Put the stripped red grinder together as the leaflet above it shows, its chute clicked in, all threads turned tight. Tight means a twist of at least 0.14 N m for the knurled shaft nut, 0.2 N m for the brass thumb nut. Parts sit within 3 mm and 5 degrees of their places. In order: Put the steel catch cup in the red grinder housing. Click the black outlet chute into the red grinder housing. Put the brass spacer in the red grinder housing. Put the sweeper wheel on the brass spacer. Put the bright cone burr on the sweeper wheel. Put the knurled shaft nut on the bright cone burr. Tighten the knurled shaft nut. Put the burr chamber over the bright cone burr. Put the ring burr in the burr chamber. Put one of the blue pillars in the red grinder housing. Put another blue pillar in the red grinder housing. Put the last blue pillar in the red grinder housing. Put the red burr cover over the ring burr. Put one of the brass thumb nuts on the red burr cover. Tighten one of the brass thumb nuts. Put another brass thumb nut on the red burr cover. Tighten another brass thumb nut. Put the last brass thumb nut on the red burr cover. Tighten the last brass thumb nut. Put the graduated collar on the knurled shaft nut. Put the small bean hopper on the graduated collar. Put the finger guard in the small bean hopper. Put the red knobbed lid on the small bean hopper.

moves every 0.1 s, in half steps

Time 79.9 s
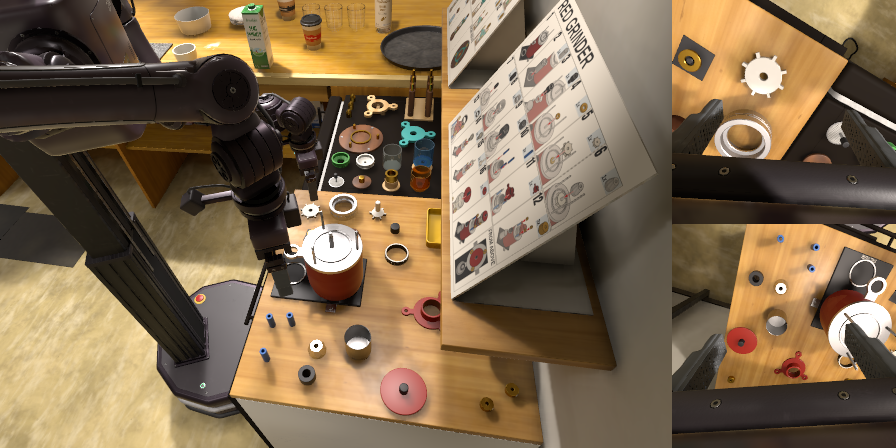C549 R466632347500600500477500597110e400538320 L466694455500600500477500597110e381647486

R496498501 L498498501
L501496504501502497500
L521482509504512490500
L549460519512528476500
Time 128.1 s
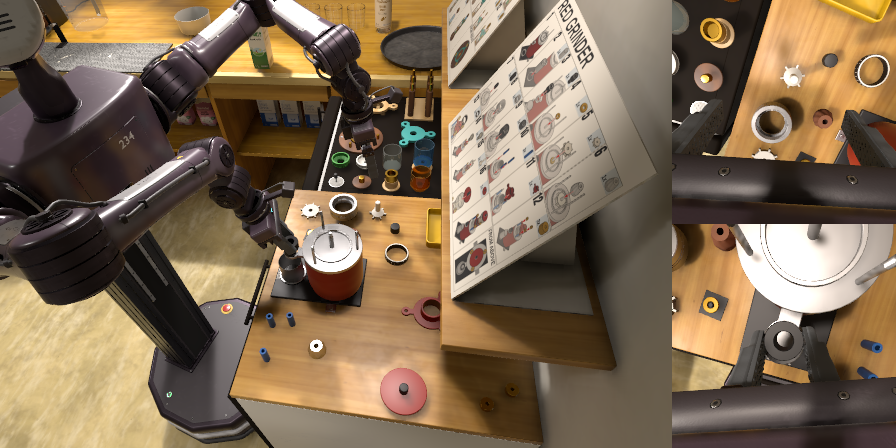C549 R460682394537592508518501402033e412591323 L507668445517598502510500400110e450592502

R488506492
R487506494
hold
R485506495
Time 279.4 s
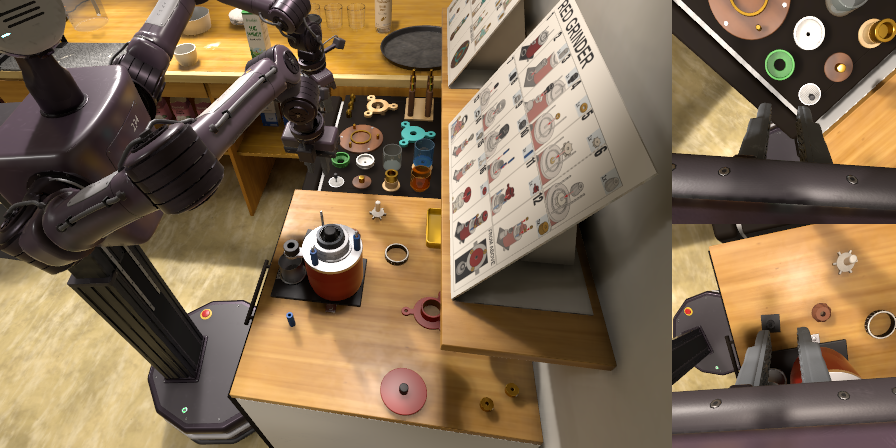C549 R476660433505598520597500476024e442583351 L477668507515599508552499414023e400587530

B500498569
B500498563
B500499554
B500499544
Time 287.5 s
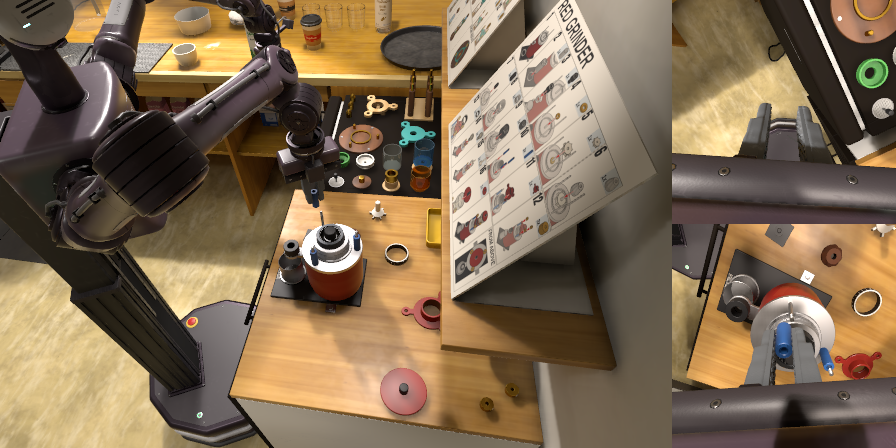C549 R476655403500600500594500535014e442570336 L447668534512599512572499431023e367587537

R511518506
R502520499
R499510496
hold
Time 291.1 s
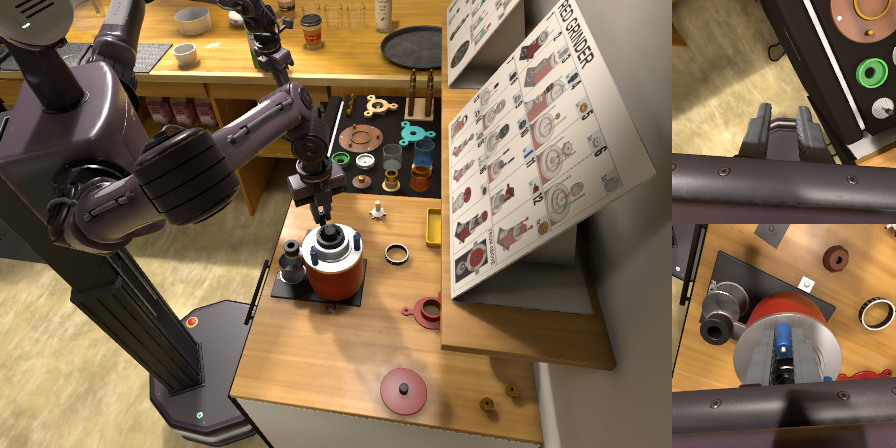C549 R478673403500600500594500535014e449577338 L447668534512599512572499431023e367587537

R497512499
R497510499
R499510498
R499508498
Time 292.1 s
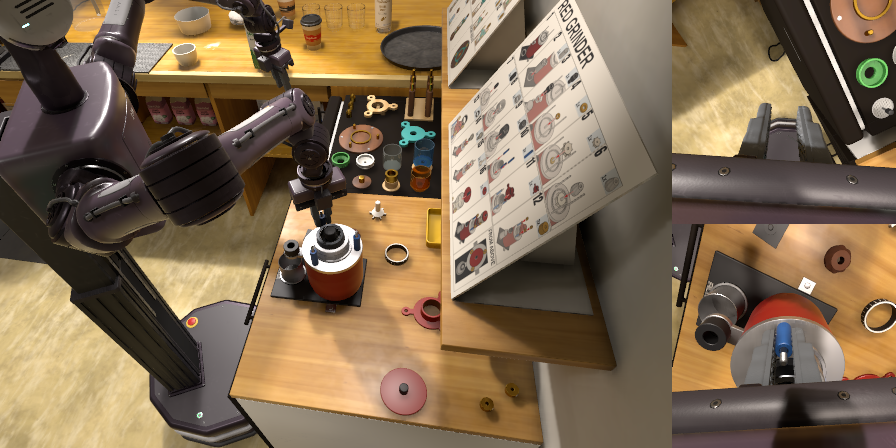C549 R478675403500600500594500535014e450579339 L447668534512599512572499431023e367587537

hold
hold
R499498496
hold
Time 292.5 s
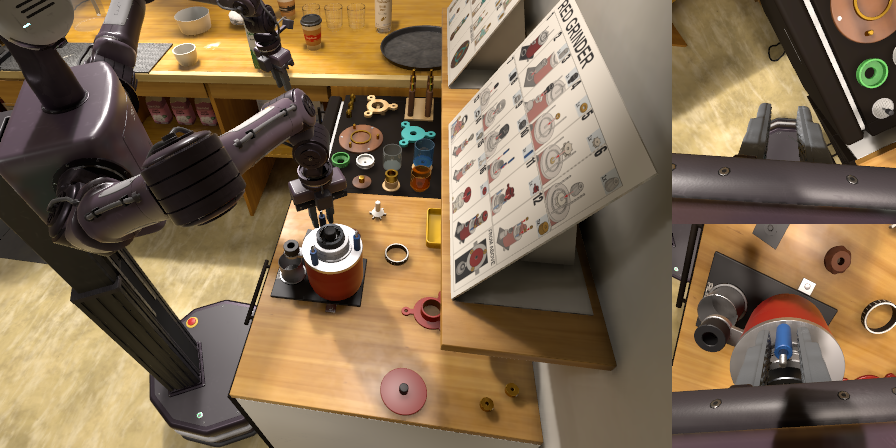C549 R478676403500600500594500535024e450579339 L448668534512599512572499431023e367587537

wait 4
R497500497
R496500495
hold
R499498496
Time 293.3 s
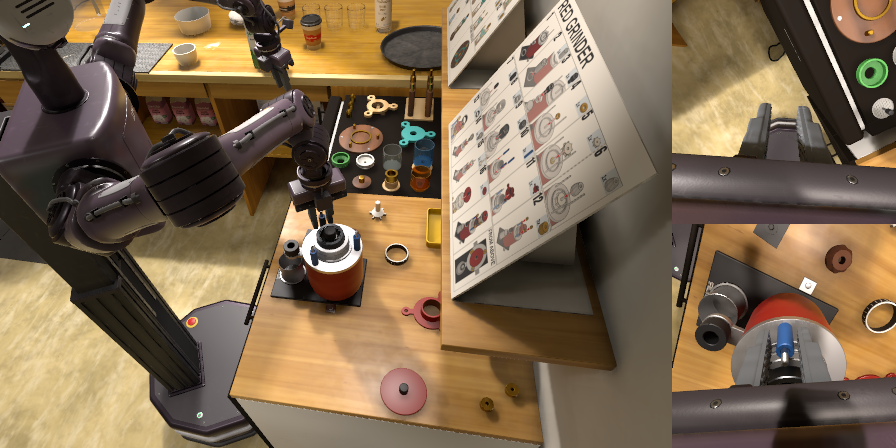C549 R478676403500600500594500535024e450579338 L447668534512599512572499431023e367587537

hold
hold
R497482499
R497460499500500500540
R499440496502500499540e480474499
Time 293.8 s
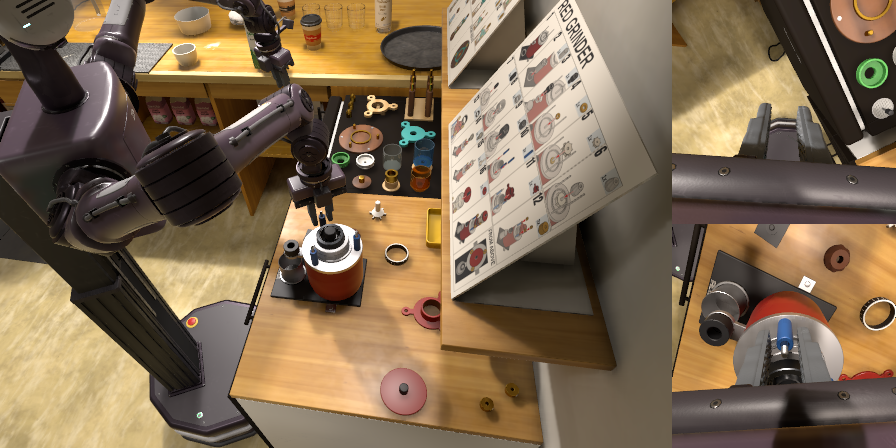C549 R478672403500600500594500535024e448577338 L448668534512599512572499431023e367587537

R501434491502504499540
R509448468504516500540
R518472448508526503540
R523490435510532504535
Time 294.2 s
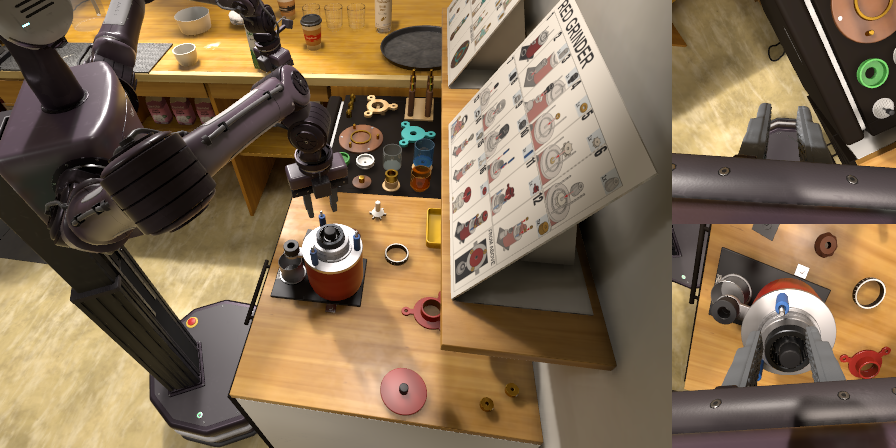C549 R480661397500600504597499525046e443575330 L447668534512599512572499431023e367587537

R526498431512536502500
R527502438511536500500
R528506446511534500500
R528510456511534500500
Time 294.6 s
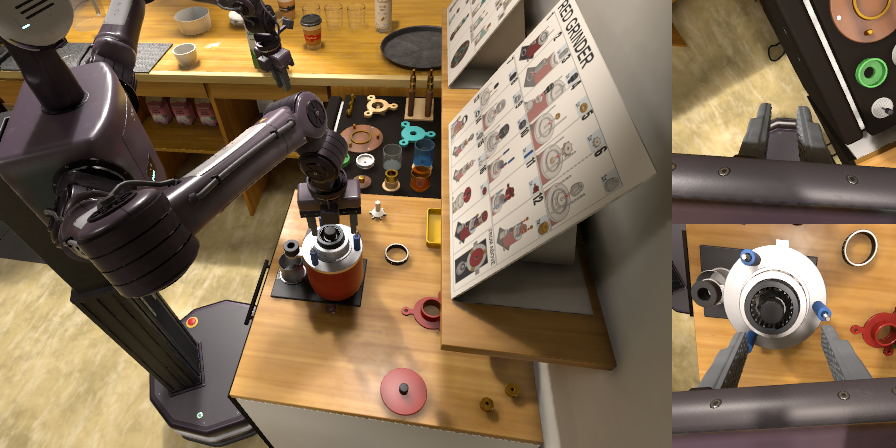C549 R486661384501599513600500498067e439582317 L448668534512599512572499431023e367587537

R530516462511534500500e491524471
R532520468510534498500
R534522473509536496500
R533526476509536496500e501544476
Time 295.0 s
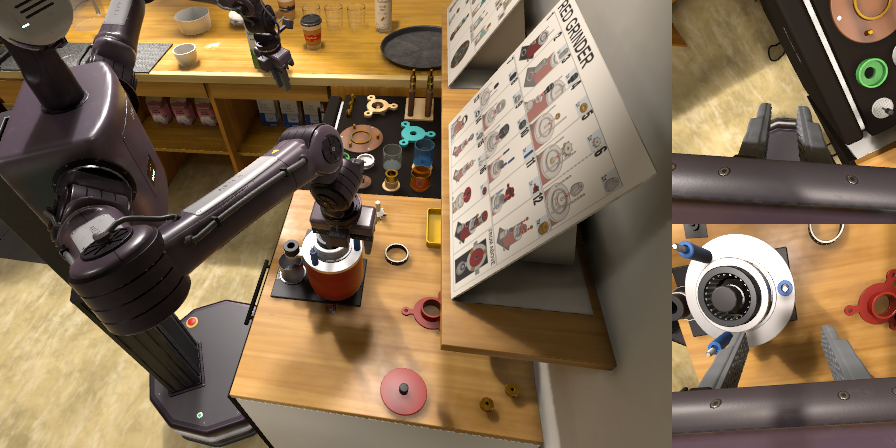C549 R493666377506598519596500472067e437588310 L448668534512599512572499431023e367587537

R534524478511534496500e503554475
R535526479511534496500e501546480
R536528481510534494500
R535530486510534492500
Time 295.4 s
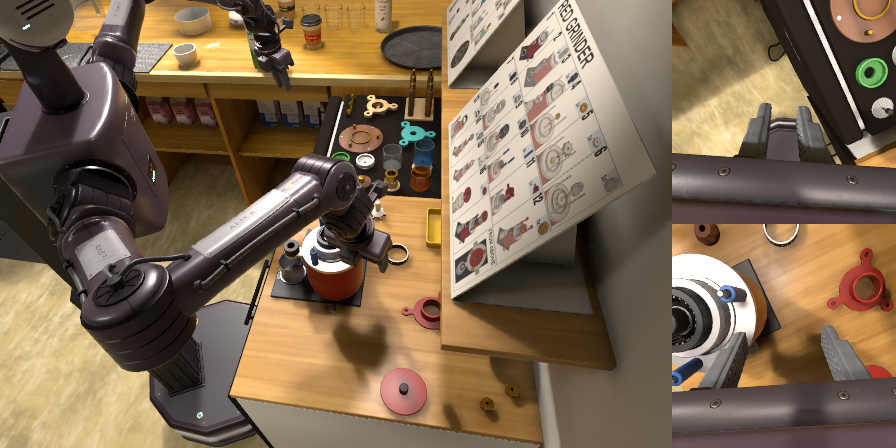C549 R502672372515596525585500448067e436598305 L448668534512599512572499431023e367588537

R536530488508534493500e503532490
R536532488508534493500
R538532487508536493500
R539532489509536490500
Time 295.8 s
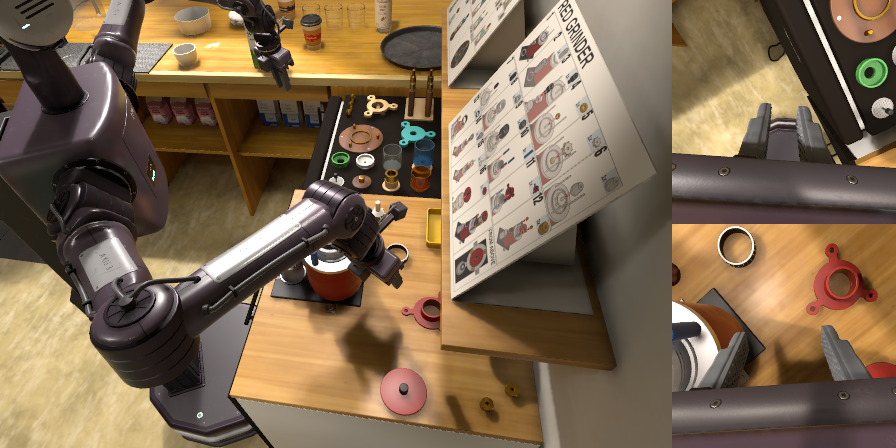C549 R510679369526593525568500427067e436604303 L448668534512599512572499431023e367587537

R539532489507534491500
R536532488506534489500
R536532488506534489500
R537532485504534490500e514522507
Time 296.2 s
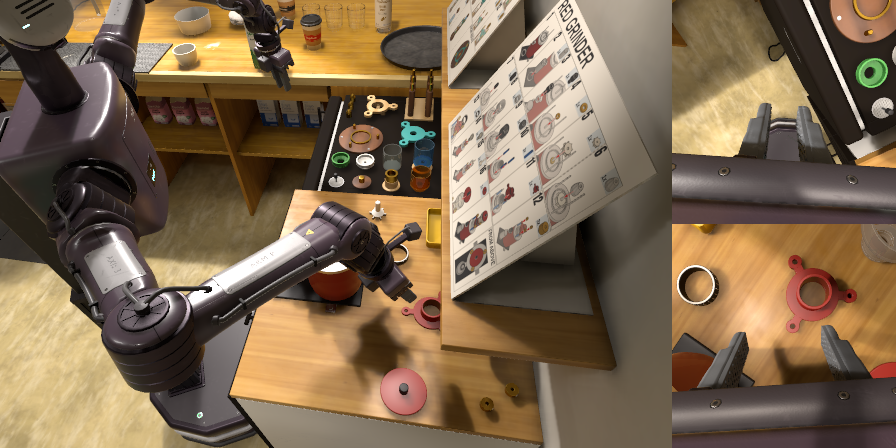C549 R519687367539590521547500412067e437607304 L448668534512599512572499431023e367587537

R538530487504534490500e518518512
R534534488504532490500e519510516
R532534489503528490500
R527538491501522493500
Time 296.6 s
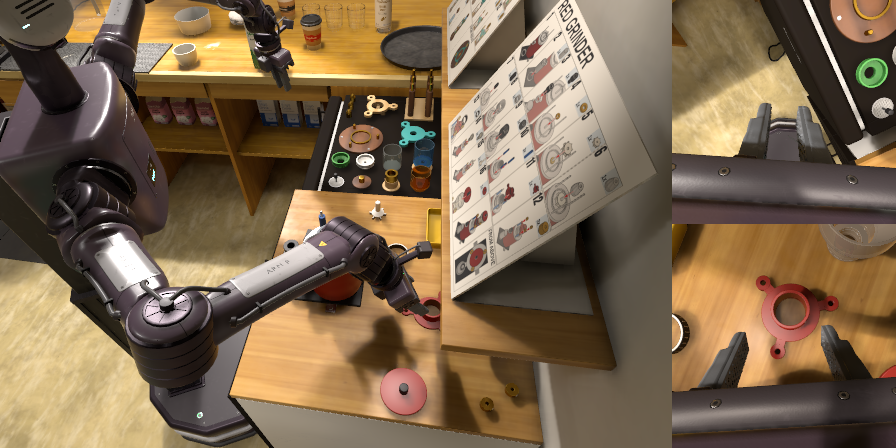C549 R527695364549586513524500403067e441610306 L448668534512599512572499431023e367587537

R522540495500514496500
R514534498500506496500
R507522501
R500510500500500500500
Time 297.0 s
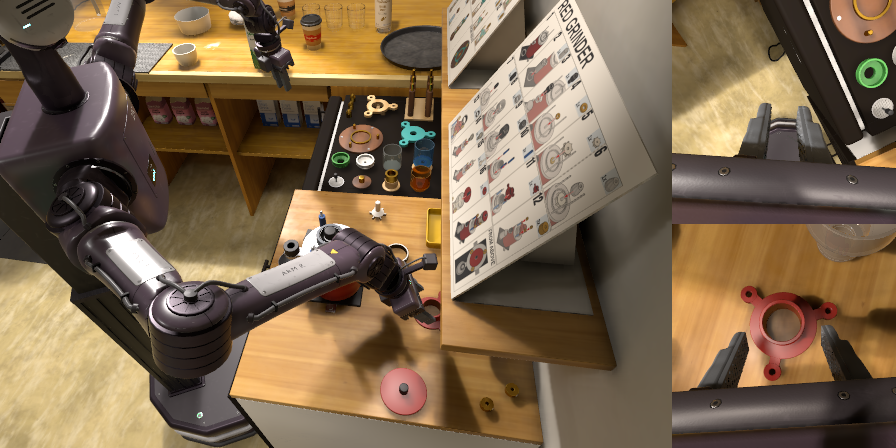C549 R532702364553585510518500402067e444613309 L448668534512599512572499431023e367587537

R497502499
hold
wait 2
R498498501
R499498503
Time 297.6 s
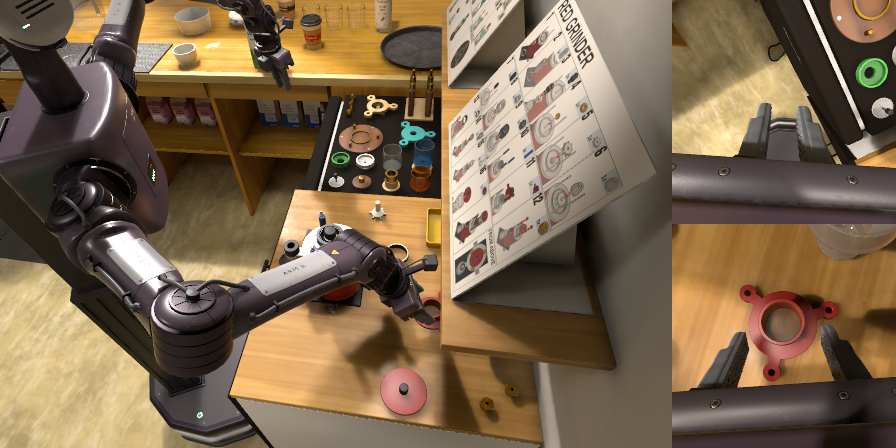C549 R532703364552585509518500402067e445613310 L448668534512599512572499431023e367587537

hold
hold
hold
R505510502
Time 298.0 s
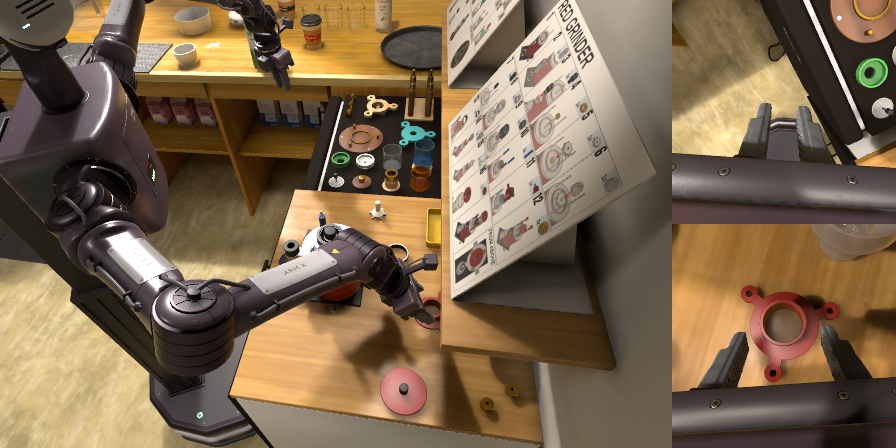C549 R532703364552585509518500402067e445613310 L448668534512599512572499431023e367587537

R514522503
R517528504
R517528504
R512522502
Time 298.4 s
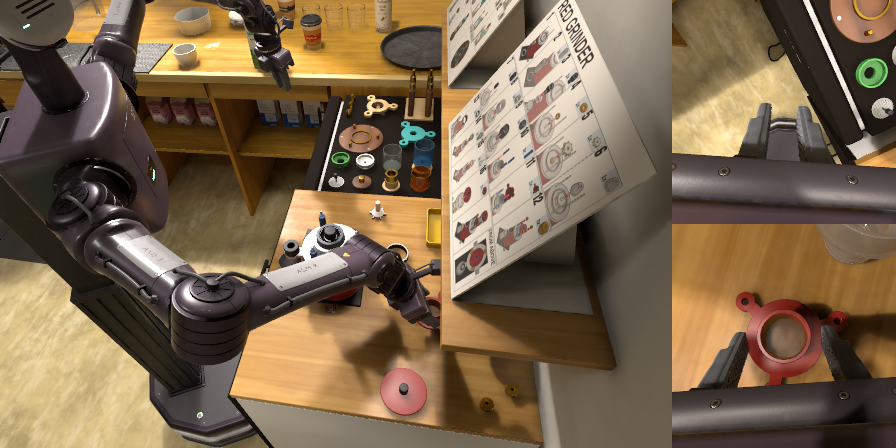C549 R536709365552585509518500402067e448615314 L448668534512599512572499431023e367587537

R507512501
R502504499
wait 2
R498498501500500500460
R498498501500500500460
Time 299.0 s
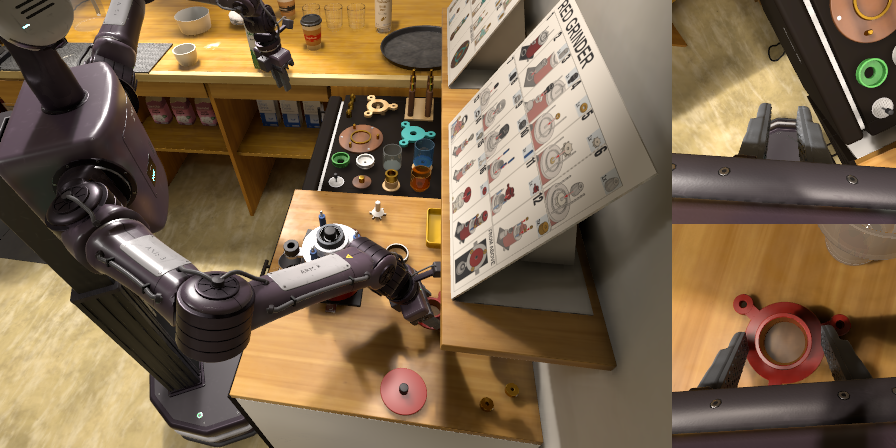C549 R537711365552585509518500402067e449616315 L448668534512599512572499431023e367587537

R497498499500500500460
R497498499
R497498499499500498460
R498498501499500498490
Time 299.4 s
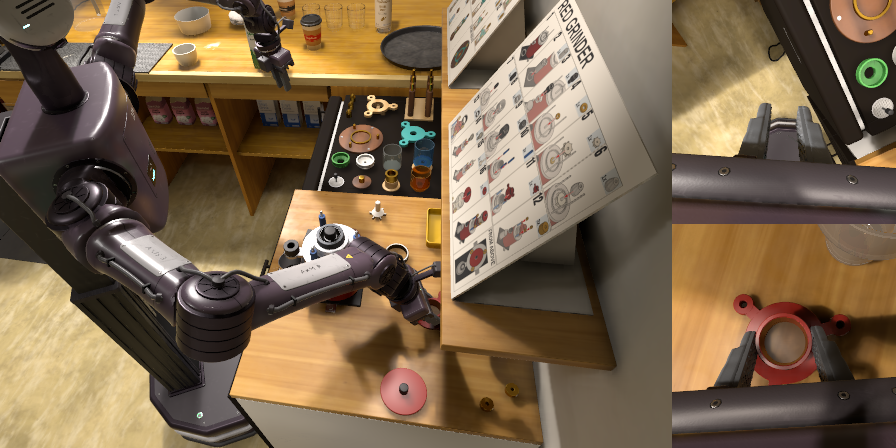C549 R537711365552585509518500402048e449616315 L448668534512599512572499431023e367587537

R497498499500500500490
R497500499500500500490
hold
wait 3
R498482501
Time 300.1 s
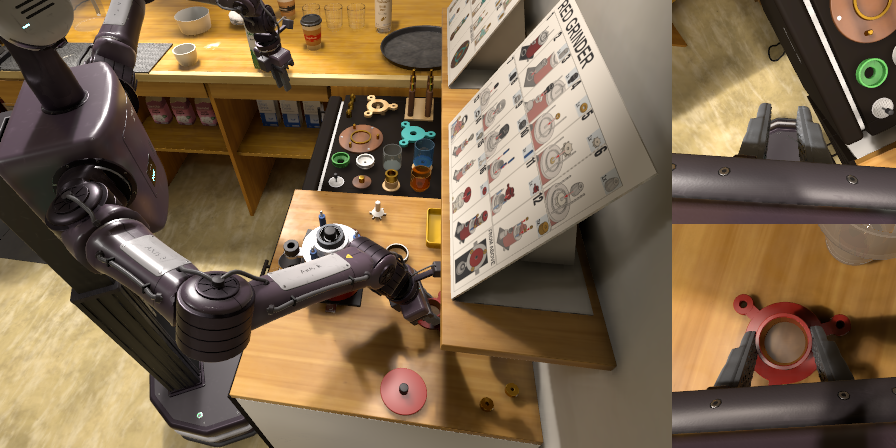C549 R537711365552585509518500402048e449616315 L448668534512599512572499431023e367587537

R496462500500498500500
R484440504502494499500e485474484
R466426507500486500500
R451416511500480500500
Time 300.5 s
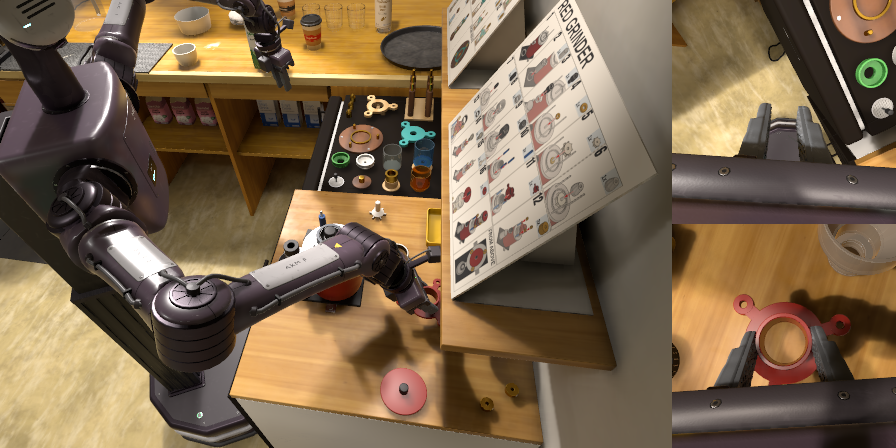C549 R532697366551585513525500403048e445611311 L448668534512599512572499431023e367587537

R442414511500476500500
R437414510500474500500
R437414508500472500500
R438416506500472500500
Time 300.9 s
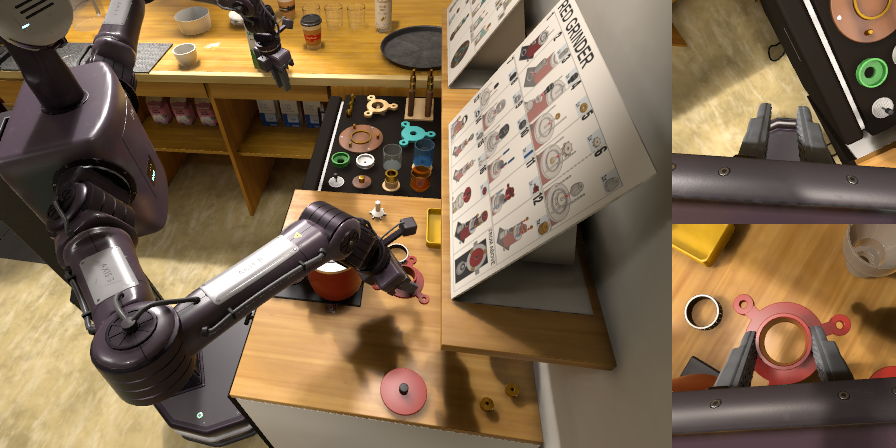C549 R519679368548584523544500410048e434609301 L448668534512599512572499431023e367587537

R438416506500472500500
R438414506500472500500
R436414507499472503500
R433418510499472503500
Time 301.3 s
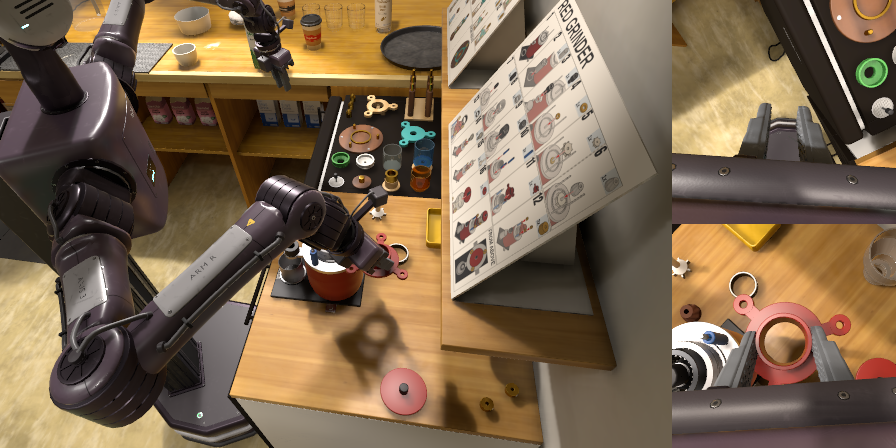C549 R505660370542585533561500421048e425611295 L448668534512599512572499431023e367587537

R431422517500468500500
R432434525500466500500
R435450533500464500500
R443476547501464502500
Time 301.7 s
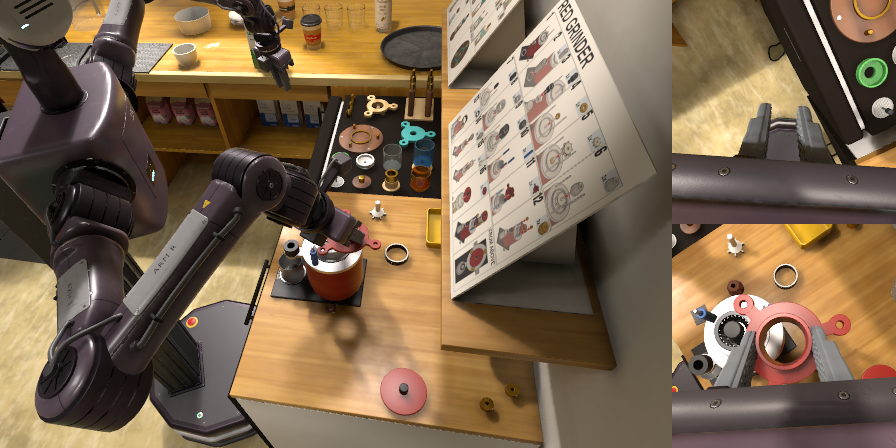C549 R491648376533584542579499439048e422611293 L447668534512599512572499431023e367587537

R452500558501466502500
R461520563500468500500e518480512
R468532558500470500500
R476538542500478500500
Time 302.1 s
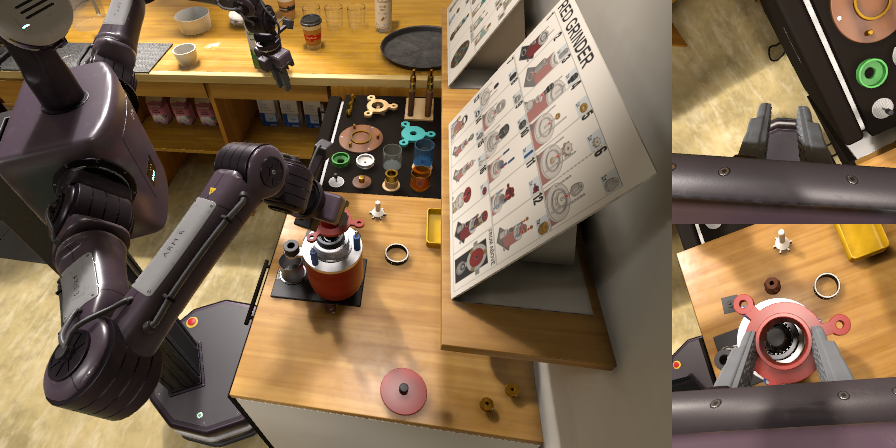C549 R484653389522585548591500459048e425607295 L448668534512599512572499431023e367587537

R484542524500488500500
R491532510502496499500
R496522500
R497512497
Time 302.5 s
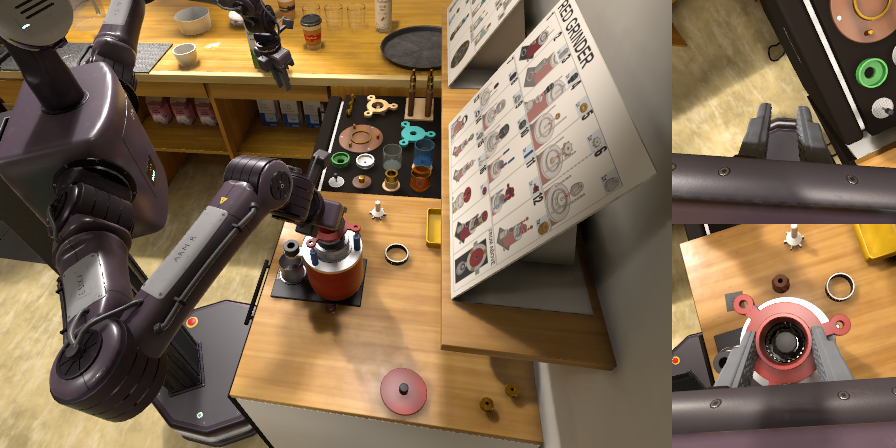C549 R483660391520585549593500462048e426609296 L448668534512599512572499431023e367587537

hold
hold
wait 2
R500498500500498500500
hold
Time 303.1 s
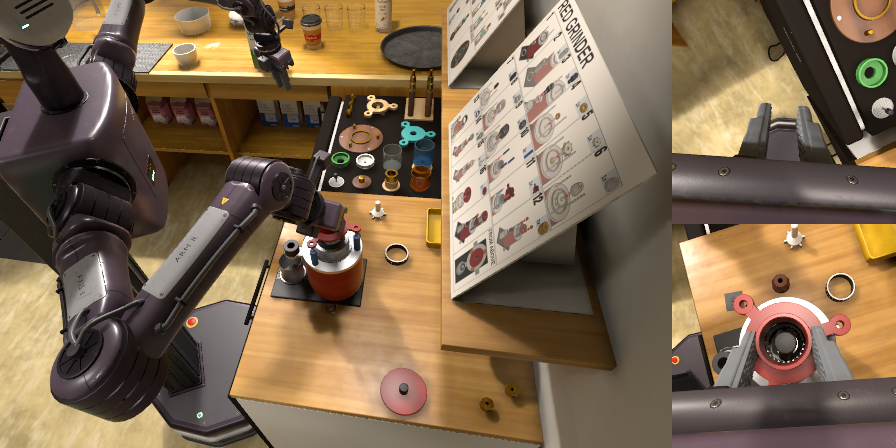C549 R483661391520585549593500463048e426609296 L448668534512599512572499431023e367587537

hold
R497502499
R497506499
R497508499
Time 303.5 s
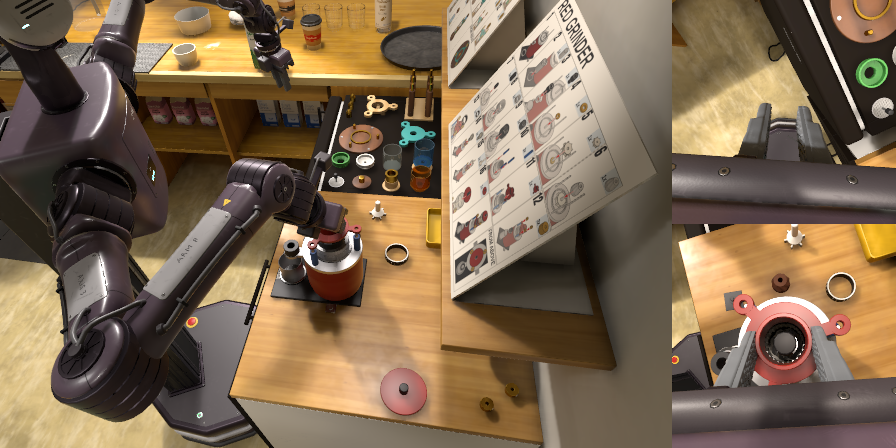C549 R483662391520585549593500463048e426609296 L448668534512599512572499431023e367587537

R497506499
R497506499
R497508499
R498510501
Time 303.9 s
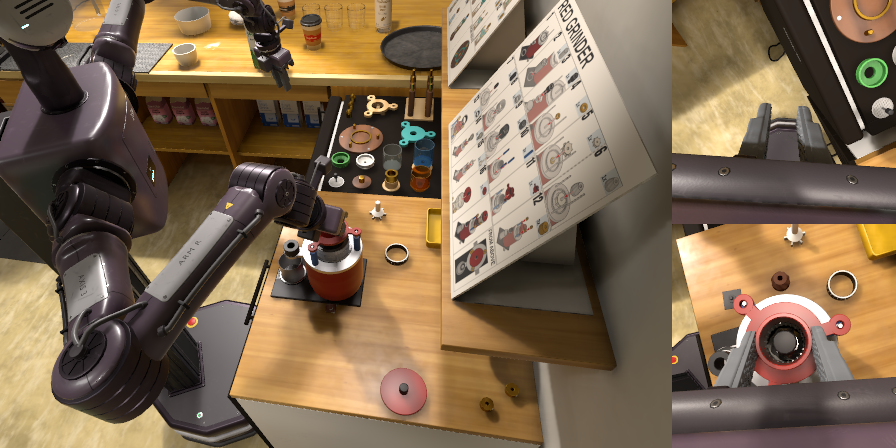C549 R483664391520585549593500463048e426609296 L448668534512599512572499431023e367587537

R497508499
R497506499
R497506499
R497506499
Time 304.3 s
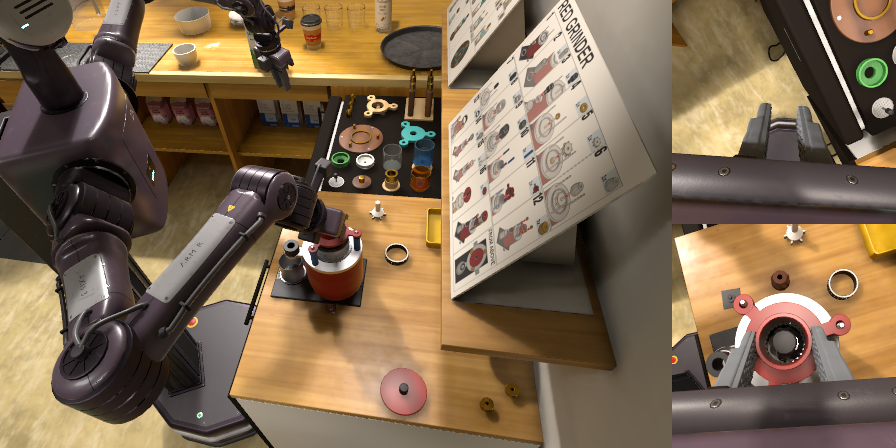C549 R483665391520585549593500463048e426610296 L447668534512599512572499431023e367587537

R497508499
hold
R497510499500500500500
hold
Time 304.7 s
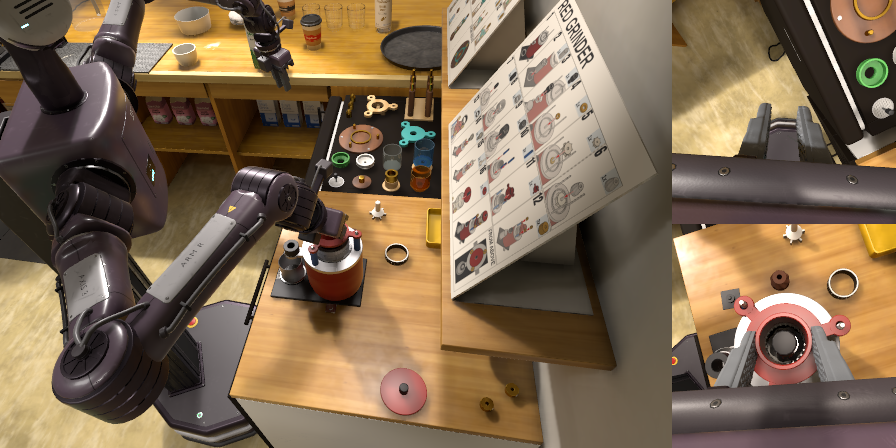C549 R483666391520585549593500462048e426610296 L447668534512599512572499431023e367587537

hold
R497498499500500500500
hold
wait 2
R497498499500500500510
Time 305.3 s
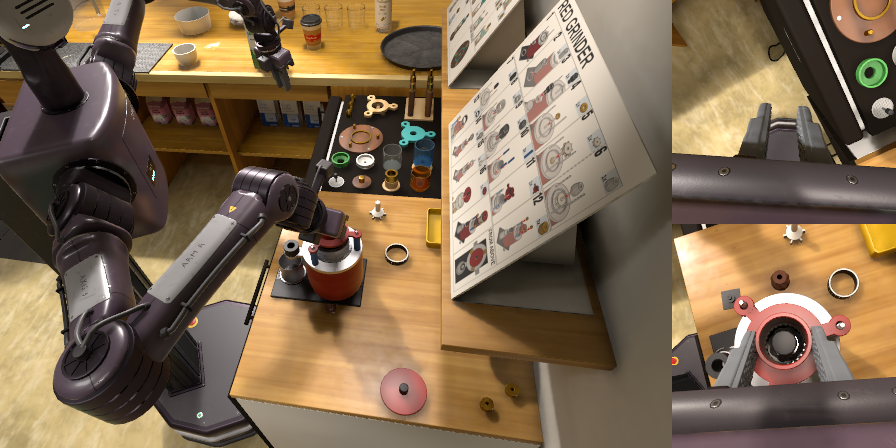C549 R483666391520585549593500462048e426610296 L448668534512599512572499431023e367587537

R497498499500500500509
hold
hold
hold
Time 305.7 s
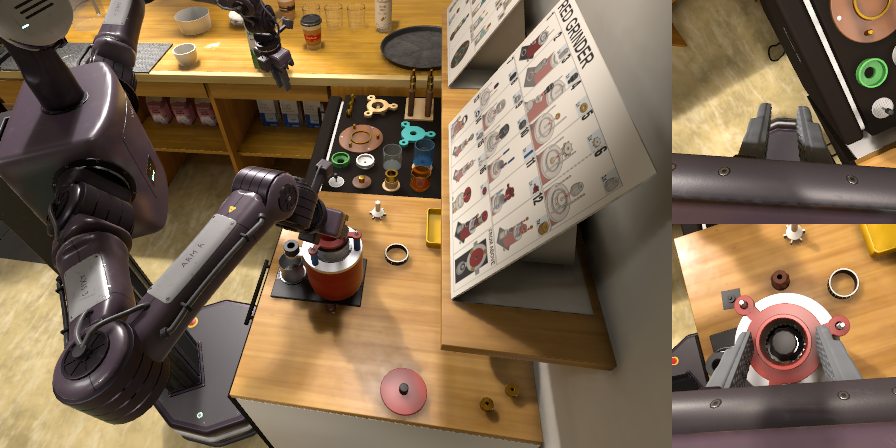C549 R483666391520585549593500462057e426610296 L448668534512599512572499431023e367587537

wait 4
R497500499
R497500497
R497500497500498500500
hold
hold
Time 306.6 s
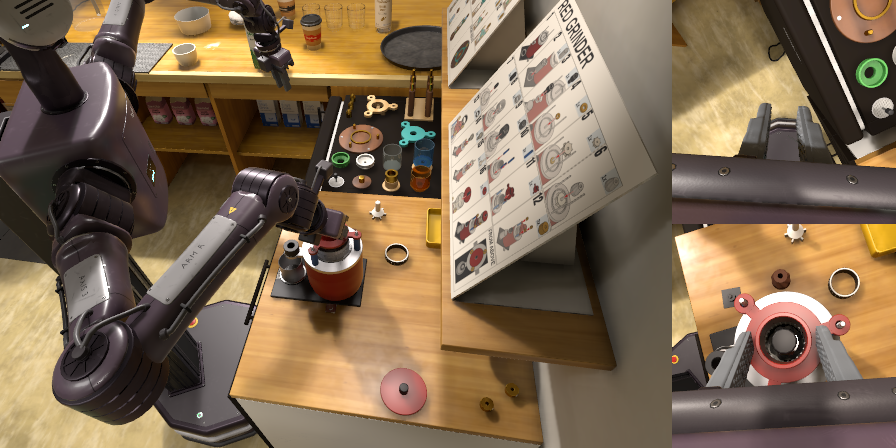C549 R483666391519585549593500463057e426610295 L448668534512599512572499431023e367587537

R497484499
R499468498499502498485
R514458488499504498500
R533462474498506501500
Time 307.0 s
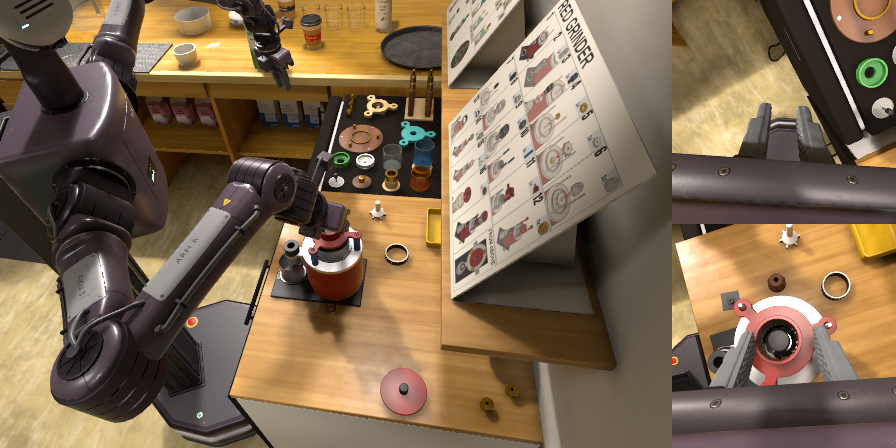C549 R485659389521585549592500461046e426609296 L447668534512599512572499431023e367587537

R556482456498510501500
R574506442496512501500
R580524435496516501500
R575532435498518501500
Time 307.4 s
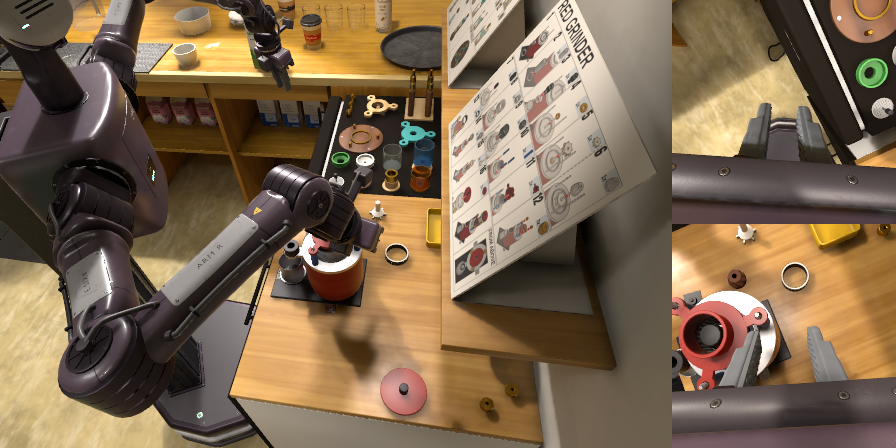C549 R501661376524586545588500452042e428608297 L448668534512599512572499431023e367587537

R565546437498524501500
R554560437499528498500
R540574443501532497500
R529584449503534497500
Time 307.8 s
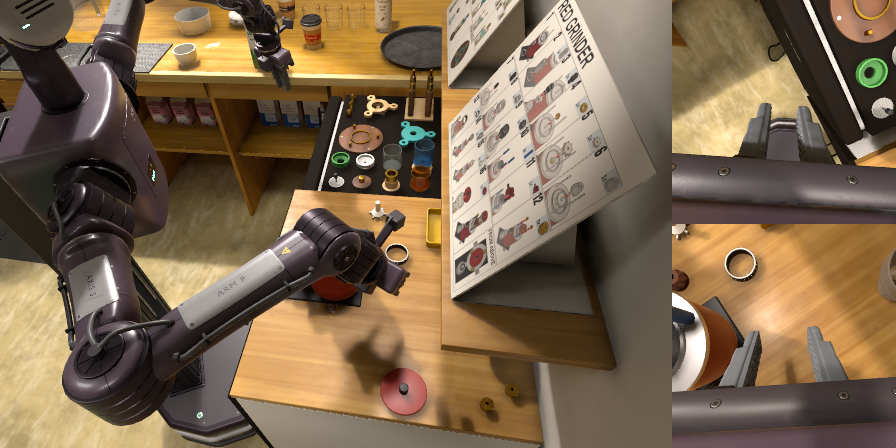C549 R513676363533586539575500434042e427612296 L448668534512599512572499431023e367587537

R531588459506534493500
R537588468509534490500e496510500
R550582480509530485500
R565574489510524483500
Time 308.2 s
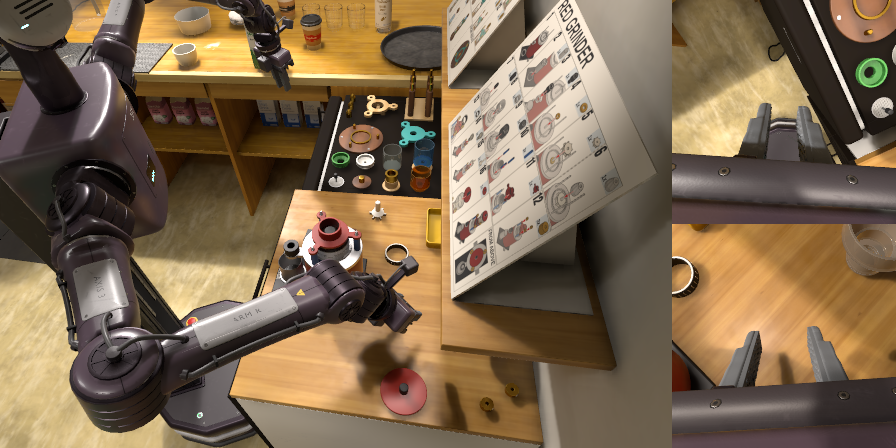C549 R523694357548581534558500419042e427615296 L447668534512599512572499431023e367587537

R573570494512520482500e543520526 Le504498499
R581560491513516480500
R576548474511510480500
R569534451508502484500
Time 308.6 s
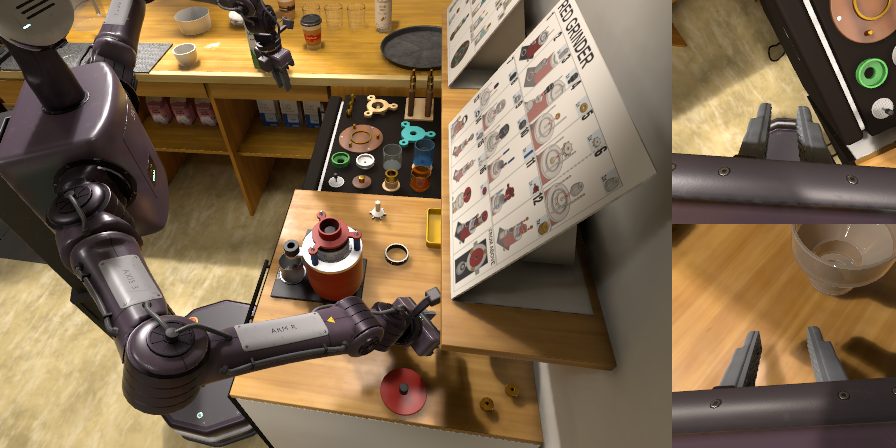C549 R540707352561571535550500414042e436619301 L448668534512599512572499431023e367587537

R552518425506496489500
R533502411504492494500
R519492404501490497500
R513486404500488500500
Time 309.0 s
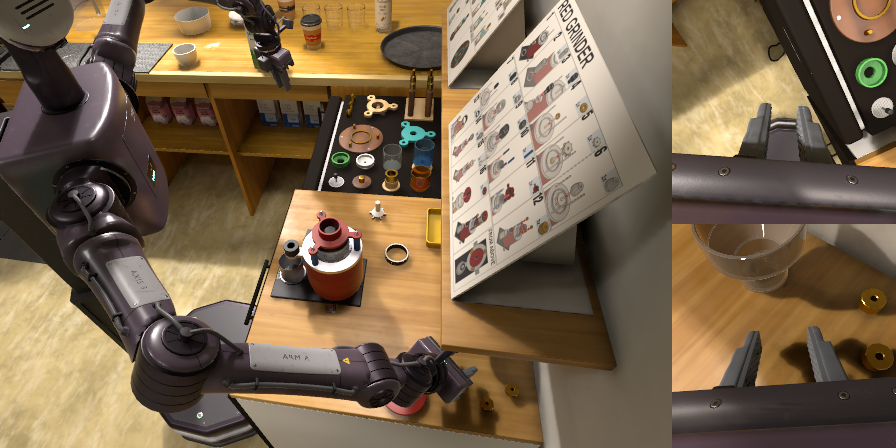C549 R547708332561568541556500417042e437622303 L448668534512599512572499431023e367587537

R509486410498486501500
R506486420498488501500
R505488433498490501500
R504490445498492501500
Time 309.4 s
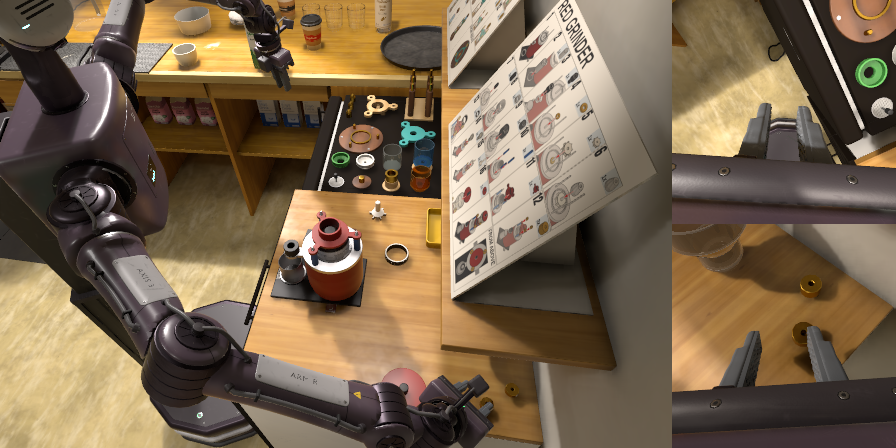C549 R549706315556569545563499422042e440624305 L448668534512599512572499431023e367587537

R500492463
R499494477500498500500
R498494490500498500500
hold
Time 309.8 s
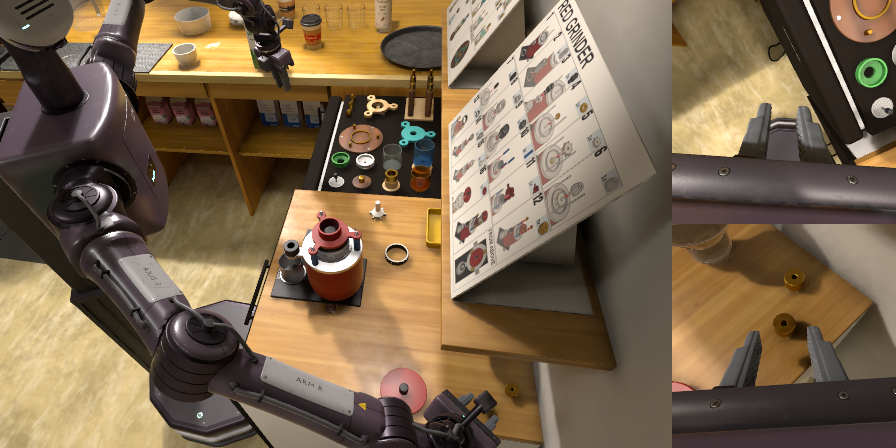C549 R550705311555569546565500424042e441625307 L448668534512599512572499431023e367587537

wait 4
R497496503
hold
hold
hold
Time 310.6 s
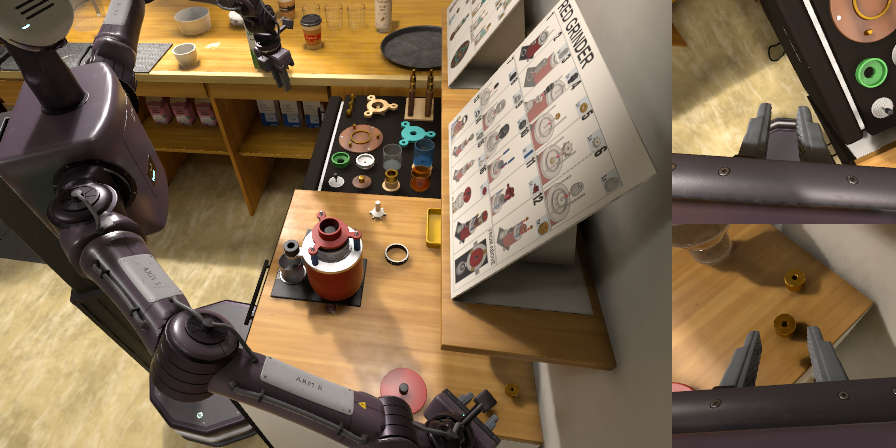C549 R550705311555569546565500424042e441625307 L448668534512599512572499431023e367587537

R507506508
R517514515
R521520520
R518520519501500502500
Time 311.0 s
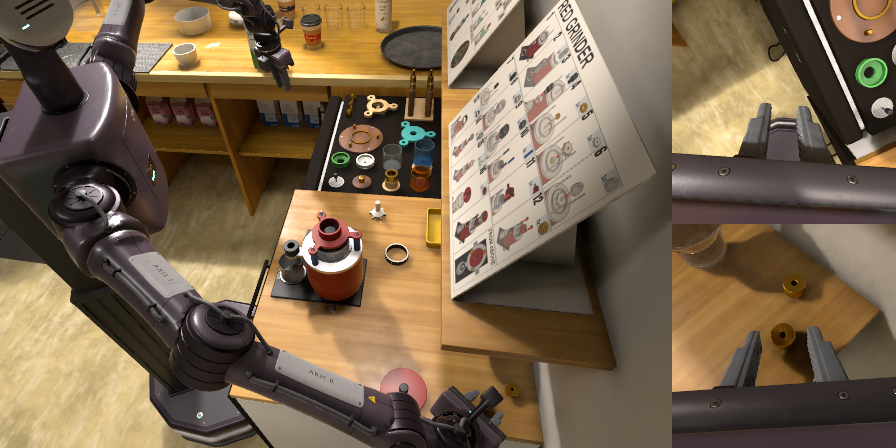C549 R554709314555569547565500424042e445629311 L448668534512599512572499431023e367587536

R511516517
R504510511
R500502504
hold
